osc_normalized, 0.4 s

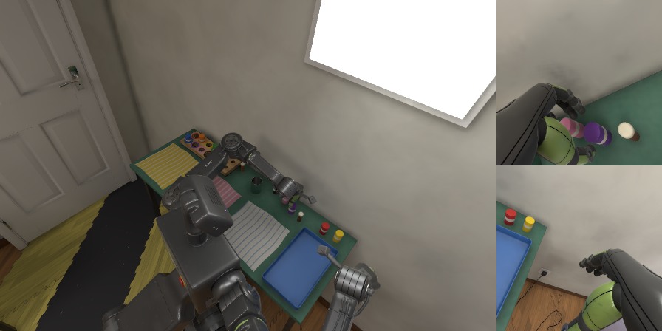R 339 -372 254, 0 0 -100, 100 0 0, 96, tips 15 -12 123, 21 106 124, 4 106 125, -13 107 122, -28 104 102. L 505 35 87, 0 0 -100, -91 -42 0, 47, tips 15 -16 124, 24 -78 126, 6 -78 126, -10 -41 66, -21 -39 60. Base. Camera -120 -431 1076, 42 55 -72, 83 -56 5

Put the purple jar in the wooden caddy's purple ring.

[0.000, 0.000, 0.000, 0.000, 0.000, 0.000, -1.00, 0.000, 0.000, 0.000, 0.000, 0.000, 0.000, 0.000, 0.000, 0.000, 0.000, 0.000, 0.000, 0.000, 0.000, 0.000, 0.001, -0.002, -0.185, 0.000, 0.000, 0.000, 0.01, 0.000, 0.000, 0.000, 0.000, 0.000, 0.000, 0.000, 0.000, 0.000, 0.000, 0.000, 0.000, 0.000, 0.000, 0.000, 0.000, 0.000, 0.000]
